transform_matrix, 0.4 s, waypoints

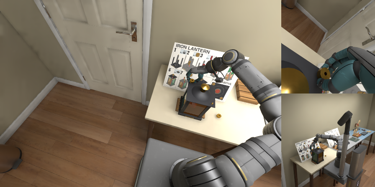R 529 28 197, 0 -1 -100, 24 97 -1, 18, tips 13 25 104, 20 56 105, 5 54 105. Base. Head 16 56. Camera 8 177 748, 54 15 -83, 28 -96 0
matrix: -0.972 0.235 0.003 0.529 0.235 0.972 -0.014 0.028 -0.006 -0.013 -1.000 0.197; gripper: 0.018; thumb: 0.013 0.025 0.104; index: 0.020 0.056 0.105; middle: 0.005 0.054 0.105
base: 0.000 0.000 0.000
head: 0.280 0.978

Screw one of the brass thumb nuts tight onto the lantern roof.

matrix: -0.306 0.952 -0.002 0.527 0.952 0.306 -0.004 0.029 -0.003 -0.003 -1.000 0.196; gripper: 0.003; thumb: 0.014 0.042 0.098; index: 0.019 0.047 0.102; middle: 0.005 0.045 0.102
head: 0.279 0.978
